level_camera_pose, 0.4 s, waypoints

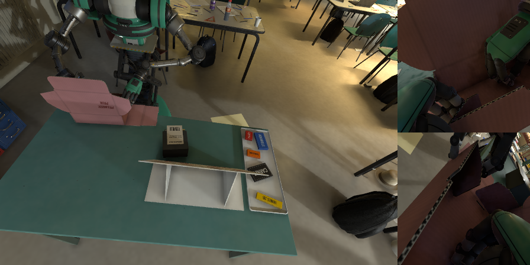R -450 760 678, 1 96 -27, 100 -1 0, 0, tips 12 38 123, 22 45 122, 4 49 125, -12 51 122, -28 53 109. L -325 730 767, -40 88 -24, 6 29 96, 31, tips 13 -25 124, 20 -69 124, 4 -73 124, -12 -73 122, -27 -75 110. Base. Camera 1557, 10 78 62, 99 -13 0
R388690420501596473600499500000t500500500i500500500m500500500r500500500l500500500 L419683442460588476506529596031t500500500i500500500m500500500r500500500l500500500 B500500500

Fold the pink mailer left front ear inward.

R387693420500597474600500500000t501504499i502507503l500501500 L418682442458588480514529595003t504478493i500508498m500504499r500503500l500503500
